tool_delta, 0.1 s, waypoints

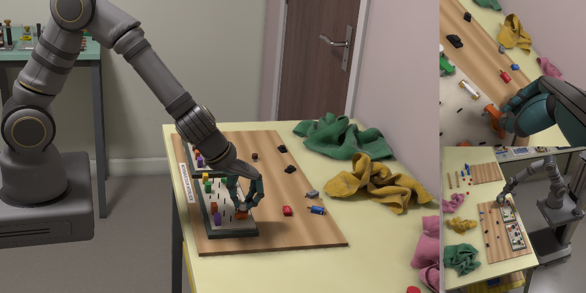R 74 615 1036, 0 100 0, 99 0 16, 8, tips 13 28 104, 18 47 106, 4 50 105. Base. Camera 676, 2 43 90, 100 -4 0

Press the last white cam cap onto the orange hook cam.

R500500502500500500492t500508497i500496499m500497498 B500500500
